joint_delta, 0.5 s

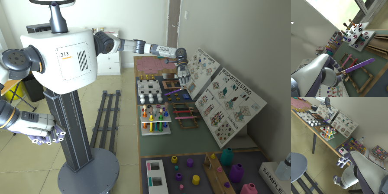R joints 40 84 -31 118 116 -72 -27, 400 -300 273, -15 9 -98, 50 87 0, 33, tips 16 23 124, 24 71 125, 6 71 125, -10 40 66, -21 39 59. L joints -22 73 22 87 119 -65 -85, 452 514 142, 26 -5 -96, -47 87 -17, 0, tips 15 -36 124, 16 -58 125, 7 -45 63, -10 -41 57, -22 -41 51. Torso joints 687. Base. Camera 912 -440 680, -54 67 -51, 78 62 -1

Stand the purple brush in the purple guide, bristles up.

R500498500500498499501501i500500500m500500500r500500500l500500500 L437332696703438489362501t502491498i501509497m500500500r500499499l501501501 B500500500
